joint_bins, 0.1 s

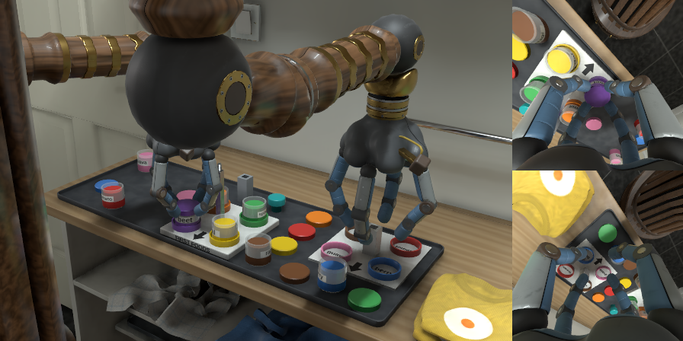R joints 15 -7 -8 99 -1 -92 -97, 481 -281 122, 0 0 -100, 0 100 0, 62, tips 0 -41 179, 41 0 179, 0 41 179, -41 0 179. L joints -5 -4 -15 89 -1 -84 16, 469 82 69, 0 -1 -100, -100 8 0, 44, tips 0 31 178, 31 1 178, 0 -33 177, -32 1 178. Torso joints 763. Base. Camera -342 -539 571, 80 46 -39, 50 -86 1

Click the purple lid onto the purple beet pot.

128 128 128 128 128 128 128 81 128 128 128 128 128 128 128 128 128 128 128 128 128 128 128 130 127 126 129 38 128 130 129 130 128 130 128 126 130 126 128 129 128 128 128 128
